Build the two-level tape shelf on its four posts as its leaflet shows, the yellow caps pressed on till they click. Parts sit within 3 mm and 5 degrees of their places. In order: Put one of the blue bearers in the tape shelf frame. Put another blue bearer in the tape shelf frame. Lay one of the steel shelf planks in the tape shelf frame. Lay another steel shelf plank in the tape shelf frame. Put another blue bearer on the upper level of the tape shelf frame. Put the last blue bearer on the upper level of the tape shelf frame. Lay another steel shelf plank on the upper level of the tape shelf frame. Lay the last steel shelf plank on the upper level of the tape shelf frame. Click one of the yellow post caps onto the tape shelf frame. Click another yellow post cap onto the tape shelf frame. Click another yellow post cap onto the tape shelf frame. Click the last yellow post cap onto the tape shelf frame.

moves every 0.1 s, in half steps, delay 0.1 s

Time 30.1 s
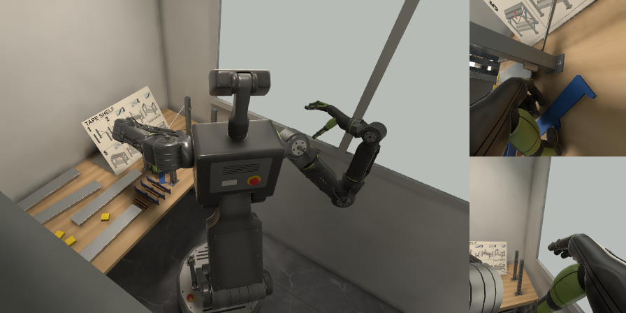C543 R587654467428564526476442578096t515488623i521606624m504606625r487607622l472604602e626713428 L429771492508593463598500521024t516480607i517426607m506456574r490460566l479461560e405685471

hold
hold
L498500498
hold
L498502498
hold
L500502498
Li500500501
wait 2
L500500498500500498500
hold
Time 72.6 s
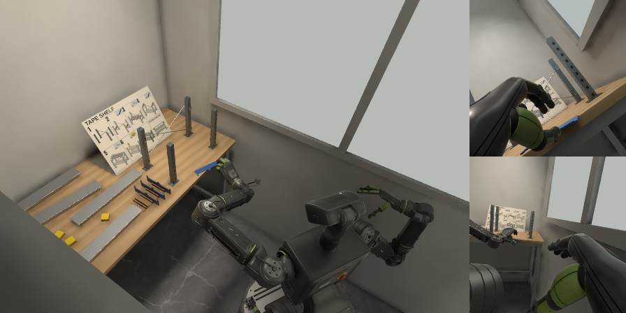C543 R665738438424564508458442570096t515488623i521606624m504606625r487607622l472604602e712797411 L503762505445547569529588463030t515475624i524430625m506431626r490460566l479461560e491732408

L494522496525500518500e505546514
L496522496525500518500e505556512
L496522496525498518500e501562508
L494522496525498518500e506562506
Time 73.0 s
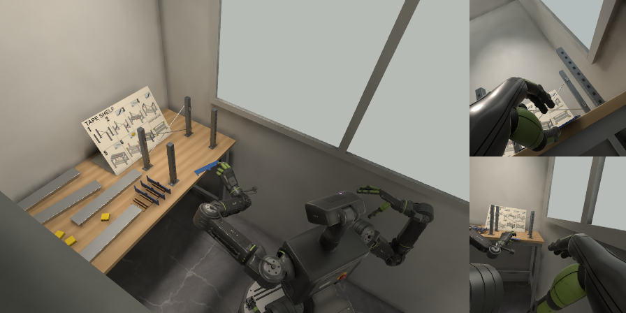C543 R665739438424564508458442570096t515488623i521606624m504606625r487607622l472604602e712797411 L502766504439525575516597481030t515475624i524430625m506431626r490460566l479461560e492742411

L492520497523500518500e506558502
L490520503519500515500e508554503
L485514511513500511500e508544503
L483506519508500505500e504534498
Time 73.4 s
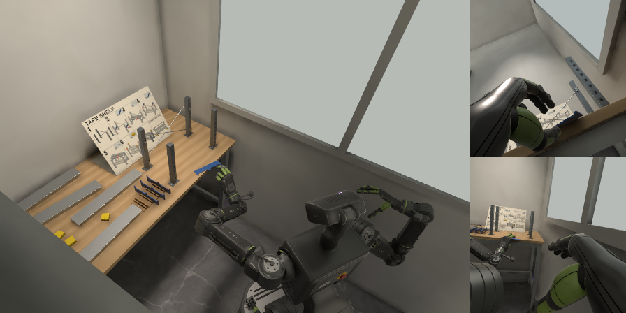C543 R665739438424564508458442570096t515488623i521606624m504606625r487607622l472604602e712797411 L501770504437502577502600499030t515475624i524430625m506431626r490460566l479461560e494757412

L480500521e504520500
L481500519
L489500511
L496500504500500500500
